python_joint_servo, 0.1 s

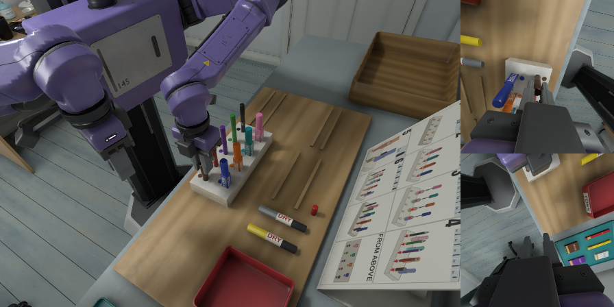R joints 146 61 56 125 -25 -110 5, 385 -226 226, 0 0 -100, 100 -6 0, 25. L joints 109 7 74 96 -45 -90 32, 412 -66 99, 0 0 -100, -98 -19 0, 16. Torso joints 658. Base. Camera 773 -312 610, -49 46 -74, 74 67 -7
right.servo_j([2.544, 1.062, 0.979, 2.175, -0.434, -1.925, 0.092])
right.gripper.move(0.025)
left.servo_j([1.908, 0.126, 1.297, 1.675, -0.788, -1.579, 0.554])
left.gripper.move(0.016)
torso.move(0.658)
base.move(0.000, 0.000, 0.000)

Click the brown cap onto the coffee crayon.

right.servo_j([2.542, 1.062, 0.979, 2.173, -0.435, -1.924, 0.091])
left.servo_j([1.918, 0.126, 1.302, 1.670, -0.773, -1.588, 0.552])
left.gripper.move(0.000)
